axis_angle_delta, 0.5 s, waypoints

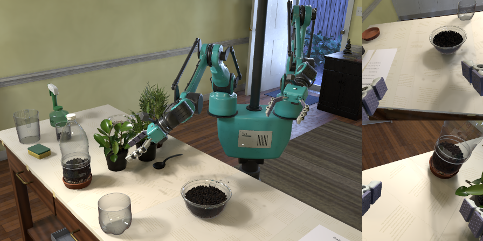R 732 -563 178, 11 -77 -62, -99 -13 0, 116. L 617 14 293, 73 -46 -50, -53 -85 0, 112. Camera 1992 -286 833, -92 -6 -38, -7 100 1

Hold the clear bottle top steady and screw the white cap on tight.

right position: 0.1 1.7 1.9; rotation: -0.36 0.03 0.93 2.3
left position: 0.0 0.0 0.0
